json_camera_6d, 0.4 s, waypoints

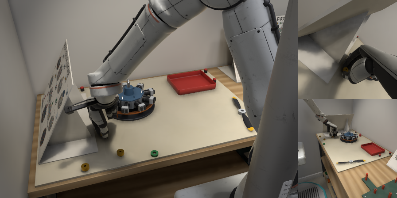R -164 115 967, 11 83 55, -42 -46 78, 14, tips 21 48 176, 34 82 178, 9 85 177, -14 57 91, -30 55 82. Base. Camera 628, -2 -86 -52
{"arm": {"position": [-0.164, 0.115, 0.967], "rotation": [-0.901, 0.318, -0.295, -0.419, -0.461, 0.782], "gripper": 0.014, "thumb": [0.021, 0.048, 0.176], "index": [0.034, 0.082, 0.178], "middle": [0.009, 0.085, 0.177], "ring": [-0.014, 0.057, 0.091], "little": [-0.030, 0.055, 0.082]}, "base": [0.000, 0.000, 0.000]}

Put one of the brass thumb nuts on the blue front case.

{"arm": {"position": [-0.162, 0.088, 0.956], "rotation": [-0.901, 0.318, -0.295, -0.419, -0.461, 0.782], "gripper": 0.000, "thumb": [0.024, 0.069, 0.169], "index": [0.031, 0.069, 0.174], "middle": [0.008, 0.075, 0.173], "ring": [-0.014, 0.058, 0.085], "little": [-0.029, 0.056, 0.077]}, "base": [0.000, 0.000, 0.000]}
